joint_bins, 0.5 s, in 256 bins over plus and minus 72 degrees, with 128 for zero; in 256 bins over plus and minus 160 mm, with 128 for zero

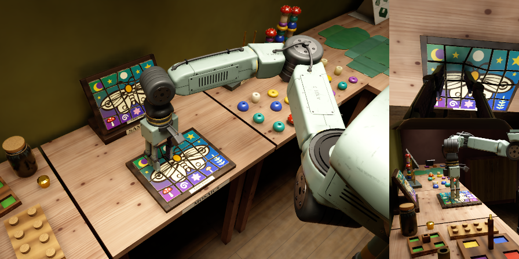R joints 50 101 -87 120 101 -87 69, 637 78 740, 0 0 -100, 1 -100 0, 43. Torso joints 512. Base. Camera 151 433 1418, 52 -51 -69, -68 -73 3

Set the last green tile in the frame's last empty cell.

137 137 146 133 145 119 129 214 127 128 128 128
